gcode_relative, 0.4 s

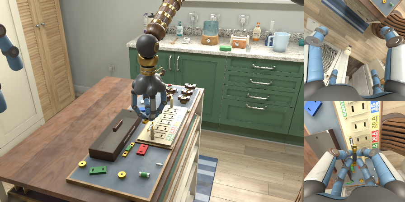R 561 -89 113, 0 0 -100, -68 73 0, 23, tips 0 -20 178, 22 0 179, 1 22 179, -20 0 178. L 522 553 510, 0 0 -100, 0 -100 0, 195, tips 0 110 179, 110 0 179, 0 -110 179, -110 0 179. Base. Camera 92 719 664, 44 -77 -46, -87 -48 -2

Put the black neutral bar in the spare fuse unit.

T1 G91 G1 X7.6 Y-20.1 Z-29.0 A0.0 B-0.3 C9.8 S7.7
T1 M100 (middle) -1.0 -0.8 0.0
T2 G91 G1 X-0.2 Y-0.6 Z0.3
